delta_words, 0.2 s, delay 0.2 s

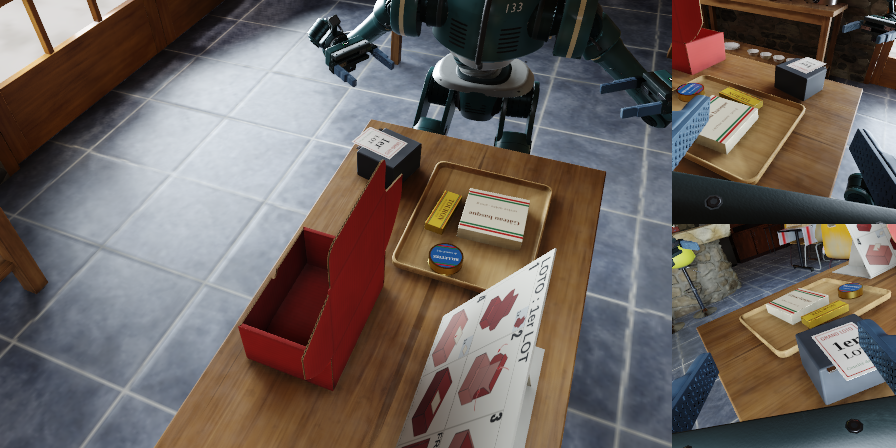R 61 747 1253, 60 11 -79, -80 1 -60, 110. L 573 700 1033, -98 18 -1, 1 15 99, 110. Base. Camera 925, -3 71 70, 100 4 0

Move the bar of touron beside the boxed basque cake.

R right 0 L right 0 B504515500
